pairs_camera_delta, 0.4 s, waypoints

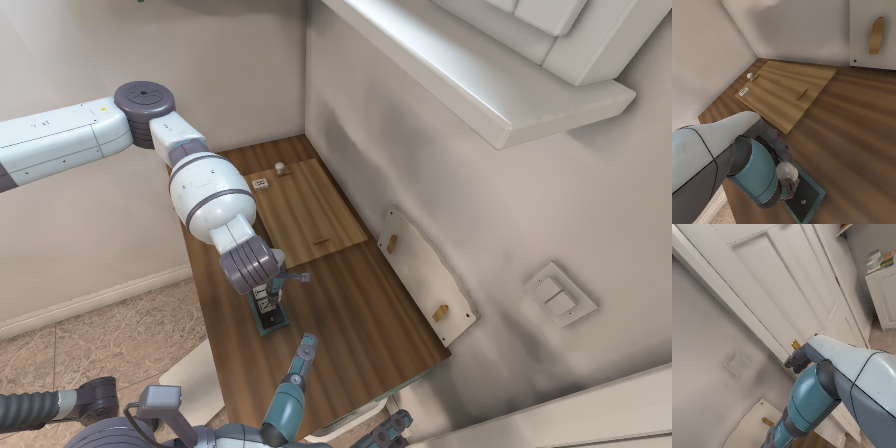R 18 200 398, 50 -31 81, 77 58 -25, 119, tips 21 -14 152, 30 130 154, 6 130 155. L -155 169 809, -7 77 64, 7 64 -76, 24, tips 21 -35 153, 34 -80 155, 8 -79 154. Base. Camera 855, 9 -62 -78

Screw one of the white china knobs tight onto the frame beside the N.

R: position x=+0 y=+0 z=+0 rotation rx=+0.1 ry=-0.1 rz=-0.1 thumb thumb_x=+0 thumb_y=+0 thumb_z=+0 | L: position x=-6 y=+44 z=-10 rotation rx=+0.5 ry=-4.7 rz=-4.8 grip=-15 thumb thumb_x=+3 thumb_y=-24 thumb_z=-8 index index_x=-2 index_y=+13 index_z=-4 middle middle_x=+0 middle_y=+11 middle_z=-5 | base forward=+0 left=+0 turn_left=+0.0
